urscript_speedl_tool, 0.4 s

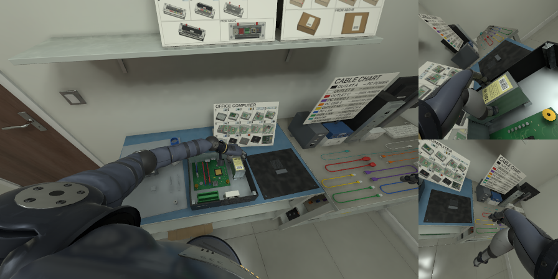R 513 354 106, 0 100 0, 37 0 93, 96, tips 15 -12 123, 21 106 124, 4 106 125, -13 107 122, -28 104 102. L 158 690 427, 22 98 3, -96 22 -15, 52, tips 15 -12 125, 24 -79 125, 6 -79 125, -10 -43 56, -22 -42 51. Base. Camera 788, 0 76 65, 100 0 0

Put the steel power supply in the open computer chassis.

speedl(in_tool([0.000, 0.000, 0.000, 0.00, 0.00, 0.00]), a=5) # right
rq_move(0) # right
set_thumb([0.000, 0.000, 0.000]) # right
set_index([0.000, 0.000, 0.000]) # right
set_middle([0.000, 0.000, 0.000]) # right
set_ring([0.000, 0.000, 0.000]) # right
set_little([0.000, 0.000, 0.000]) # right
speedl(in_tool([-0.001, 0.004, 0.011, 0.00, 0.00, 0.00]), a=5) # left
rq_move(156) # left
set_thumb([0.000, 0.000, 0.000]) # left
set_index([0.000, 0.000, 0.000]) # left
set_middle([0.000, 0.000, 0.000]) # left
set_ring([0.000, 0.000, 0.000]) # left
set_little([0.000, 0.000, 0.000]) # left
set_base([0.000, 0.000, 0.000])
